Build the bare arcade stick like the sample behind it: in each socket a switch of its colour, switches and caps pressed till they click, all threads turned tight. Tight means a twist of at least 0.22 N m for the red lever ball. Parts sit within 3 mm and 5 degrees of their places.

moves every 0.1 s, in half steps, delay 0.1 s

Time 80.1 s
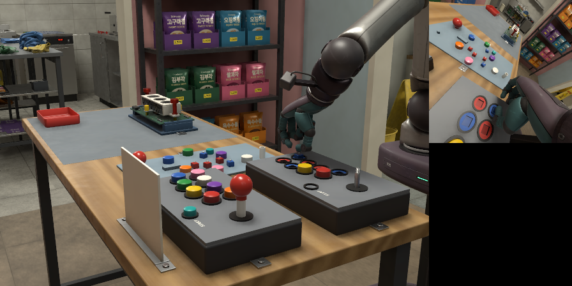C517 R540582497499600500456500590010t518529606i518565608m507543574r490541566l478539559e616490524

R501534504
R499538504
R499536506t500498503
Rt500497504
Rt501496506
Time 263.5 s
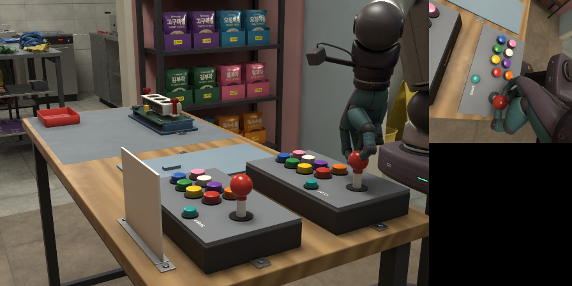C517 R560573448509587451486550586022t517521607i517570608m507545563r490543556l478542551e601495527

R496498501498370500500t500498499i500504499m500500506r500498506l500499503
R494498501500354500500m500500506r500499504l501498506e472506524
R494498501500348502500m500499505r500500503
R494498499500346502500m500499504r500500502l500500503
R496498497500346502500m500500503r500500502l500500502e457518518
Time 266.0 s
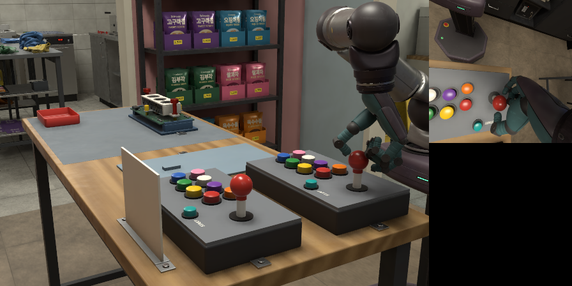C517 R559573448450587504586550493027t516517606i516576607m506543574r490540566l479539560e569519532

R497502504500508500500
R497502504500514500500
R497502504500522500500t500502500i500495501
R497502504500540500500t500497500
R495502503500560500500i501495500
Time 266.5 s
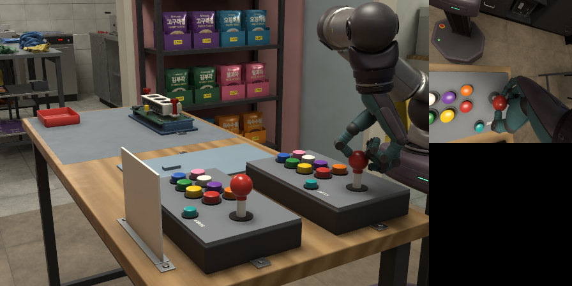C517 R559573448451587509585550484020t516521607i517569608m506544573r490540566l479539560e569518531

R496502501500594500500i501494500m500500501e514484502
R492502503500624500500
R492500503500646500500t500502500i500498499m500500501
R489500505498656500500t500509498i501493496m500500499r500500498l500500498e531464511
R491500507498658500500t501517495i502486492m500500497r500500497e534460513
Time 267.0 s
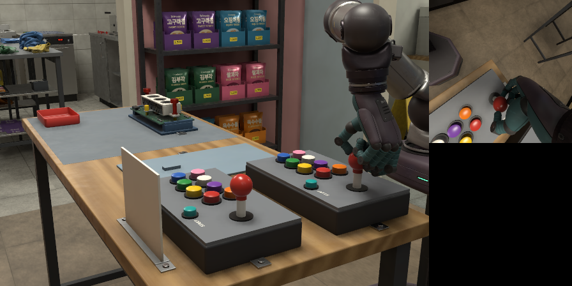C517 R559573449473586543546551427019t516521607i518565608m506544573r490540565l479539560e574513532

R491500509498660500500t502521493i504481489r500500497l501500497e538458514
R494500511498660500500m500500497r500500497e545454513
R496500512500660502500t502521492i505479488m500500497r500500497l501500497e551452509
R498500512500658502500m500500497r500500497e554454506
R500500512500658502500m500500497r500500497l500500498e557456500
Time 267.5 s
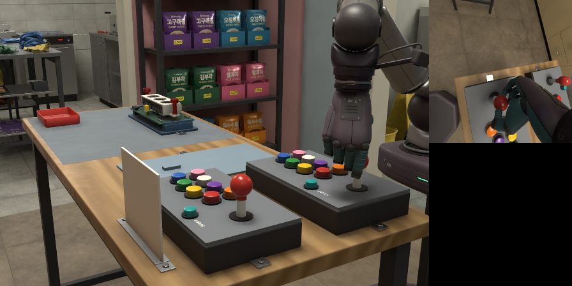C517 R559573450526586543455550426016t517524606i517566607m506545568r490540561l479539555e582504534

R501500510500658502500m500500497r500501497l500500498e557460498
R503500510500658502500e556464492
R505500511500658500500t501519492m500500497r500501498l500501498e554470490
R507500509500650500500e548476487
R507500507500610500500e534484489
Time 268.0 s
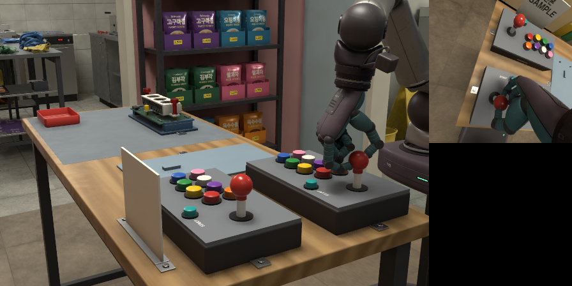C517 R560573449550586496414550506016t517525606i517566607m506545564r490541557l479540552e593497532

R505500507r499501499l500501499
R505500505500526500500
hold
Rr500502499l500501499
hold
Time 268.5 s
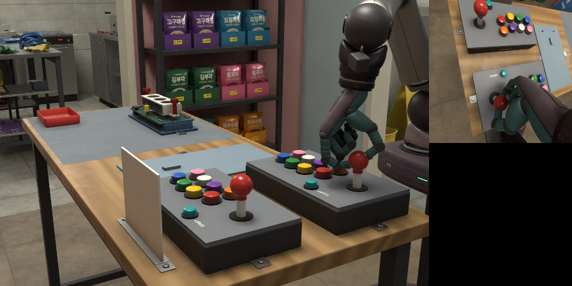C517 R560573449547587483418550529016t517525606i517566608m506545563r490543556l478542551e596496532

R503500505500500500500t500510496i502488495r500501500
R503498505500498500500t500499500i500499500r500499500l500499501
R501496504500486500500t500498500i500502500
R502498502500468500500t499495501i499503500r500499500
R500498500500440500500t498492501i499509500m500499503r500499502l501500501
R500498498500406500500t498493500i499510500m500499506r500498506l501500502
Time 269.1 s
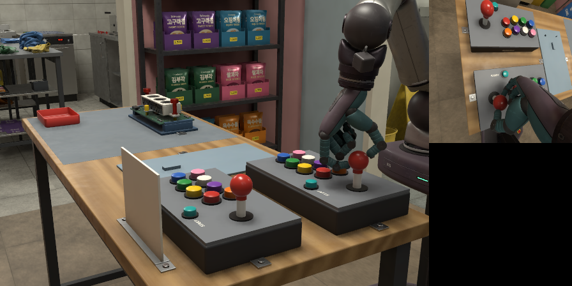C517 R561573449549587491415550515024t517519607i517571608m506545564r490542556l478541552e595497532

R498498498500382500500t499498499i499506499m500498507r500500505l501498505e458522508
R497498495500366500500t500501499i500501500m500499507r500499503l500499504
R499496496498362500500r500500502l500500503
R501498496498360500500i500499500r500500502l500500502
R503498496498360500500m500501503r500500502e449538503
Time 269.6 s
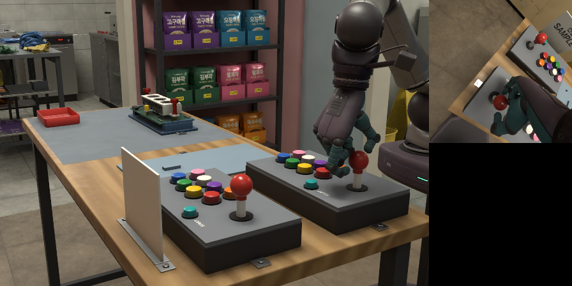C517 R560573450537586534436550442028t516517607i516576608m506543572r490540563l478540557e586502533

R505500497500358500500m500501503r500500502l500500502
R507500497500358500500m500501504r500500502l501500501
R508500499500358500500r500500502l501500501e454544493
R508500499500360500500e456544494
R510500501500360500500l500499501e459542492
